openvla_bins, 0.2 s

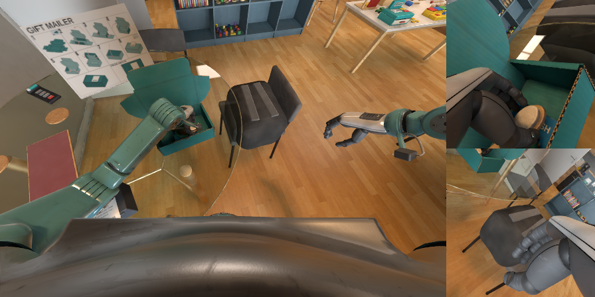R 363 -31 486, 0 47 88, -57 -72 39, 24, tips 15 27 124, 21 66 125, 4 66 125. L -137 -94 631, 0 47 88, -5 88 -47, 40, tips 15 -19 125, 21 -74 126, 4 -75 126. Base. Head 0 62. Camera 564, 0 -47 -88

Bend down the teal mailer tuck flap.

128 128 128 128 128 128 64 128 128 128 128 128 128 128 128 128 128 128 128 128 128 128 116 128 128 128 128 128 128 128 128 128 128 128 128 128 128
